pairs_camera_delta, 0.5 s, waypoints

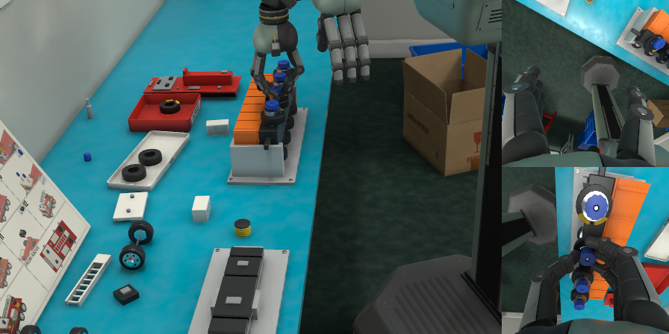R 57 -167 1631, 7 87 49, -100 9 -2, 20, tips 0 -17 145, 23 9 145, 0 21 147, -23 14 146. L 146 -187 1324, 7 87 49, -24 -46 86, 126, tips 0 76 145, 23 -74 147, 0 -74 147, -23 -74 147. Base. Camera 808, -7 -87 -49

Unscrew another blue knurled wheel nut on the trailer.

R: position x=-3 y=-2 z=+5 rotation rx=+1.3 ry=+17.2 rz=+9.5 grip=+6 thumb thumb_x=+0 thumb_y=-4 thumb_z=+0 index index_x=+0 index_y=+5 index_z=+1 middle middle_x=+0 middle_y=+4 middle_z=+0 ring ring_x=+0 ring_y=+5 ring_z=+0 | L: position x=+0 y=+1 z=+0 rotation rx=+0.0 ry=+0.0 rz=+0.0 | base forward=+0 left=+0 turn_left=+0.0
